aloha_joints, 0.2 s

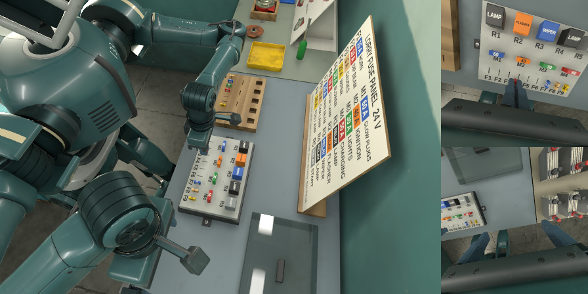R joints 107 73 -77 119 -71 112 -129, 342 -317 251, 0 0 -100, 0 -100 0, 110. L joints 79 19 -82 117 -97 99 -84, 327 16 82, -1 0 -100, -2 -100 0, 4. Torso joints 368. Base. Camera 473 -401 726, -13 55 -82, 98 21 -2
[1.373, 0.335, -1.426, 2.051, -1.696, 1.727, -1.468, 0.03, 1.863, 1.272, -1.343, 2.086, -1.231, 1.958, -2.252, 1.00, 0.368, 0.000, 0.000, 0.000]

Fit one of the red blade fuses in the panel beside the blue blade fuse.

[1.375, 0.185, -1.447, 1.935, -1.719, 1.714, -1.434, 0.00, 1.863, 1.272, -1.343, 2.085, -1.231, 1.957, -2.252, 1.00, 0.368, 0.000, 0.000, 0.000]
